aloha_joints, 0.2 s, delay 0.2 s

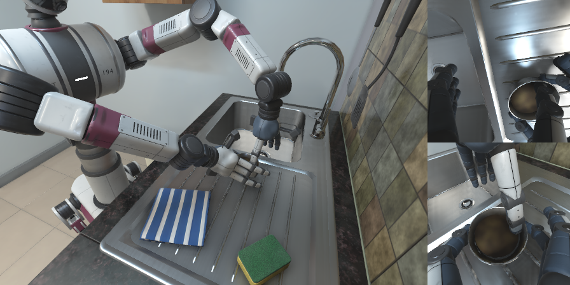R joints 104 -7 47 68 55 -7 -29, 628 232 942, 31 79 -53, 93 -36 0, 75, tips 0 -49 145, 23 78 145, 0 44 147, -23 78 145. L joints 122 23 29 68 -43 -60 111, 651 296 950, 1 1 -100, 5 -100 -1, 126, tips 0 70 147, 23 -74 147, 0 -74 147, -23 -74 147. Torso joints 215. Camera 857 -210 1375, -51 63 -58, 77 63 0
[2.124, 0.401, 0.499, 1.193, -0.749, -1.046, 1.939, 1.00, 0.000, 0.070, 0.147, 0.023, -0.074, 0.147, 0.000, -0.074, 0.147, -0.023, -0.074, 0.147, 1.823, -0.122, 0.826, 1.192, 0.956, -0.115, -0.498, 0.60, 0.000, -0.049, 0.145, 0.023, 0.078, 0.145, 0.000, 0.044, 0.147, -0.023, 0.078, 0.145, 0.215]

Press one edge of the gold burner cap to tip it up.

[2.189, 0.402, 0.462, 1.357, -0.810, -0.990, 2.052, 0.83, 0.000, 0.054, 0.151, 0.023, -0.074, 0.147, 0.000, -0.074, 0.147, -0.023, -0.074, 0.147, 1.828, -0.113, 0.836, 1.201, 0.957, -0.099, -0.502, 0.48, 0.000, -0.021, 0.141, 0.023, 0.078, 0.145, 0.000, -0.001, 0.133, -0.023, 0.078, 0.145, 0.213]
